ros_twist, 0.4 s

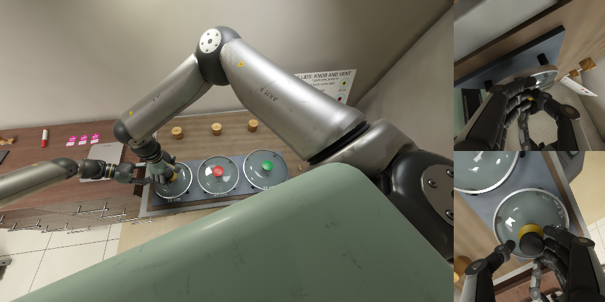R 447 112 119, 0 0 -100, -73 69 0, 48, tips 0 -33 145, 23 32 147, 0 33 147, -23 31 147. L 479 184 83, -21 -79 -57, 76 -50 42, 0, tips 0 12 144, 23 2 144, 0 -3 145, -23 -3 146. Base. Camera 115 -24 735, 47 -20 -86, -38 -92 0

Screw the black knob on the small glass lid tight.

right_twist: {linear: {x: 0.001, y: 0.007, z: 0.000}, angular: {x: -0.02, y: -0.01, z: 2.06}}
right_gripper: {position: 0.048}
right_thumb: {thumb_x: 0.000, thumb_y: 0.000, thumb_z: 0.000}
right_index: {index_x: 0.000, index_y: 0.000, index_z: 0.000}
right_middle: {middle_x: 0.000, middle_y: 0.000, middle_z: 0.000}
right_ring: {ring_x: 0.000, ring_y: 0.000, ring_z: 0.000}
left_twist: {linear: {x: 0.000, y: 0.000, z: 0.000}, angular: {x: 0.00, y: 0.00, z: 0.00}}
left_gripper: {position: 0.000}
left_thumb: {thumb_x: 0.000, thumb_y: 0.000, thumb_z: 0.000}
left_index: {index_x: 0.000, index_y: 0.000, index_z: 0.000}
left_middle: {middle_x: 0.000, middle_y: 0.000, middle_z: 0.000}
left_ring: {ring_x: 0.000, ring_y: 0.000, ring_z: 0.000}
cmd_vel: {linear: {x: 0.000, y: 0.000}, angular: {z: 0.000}}
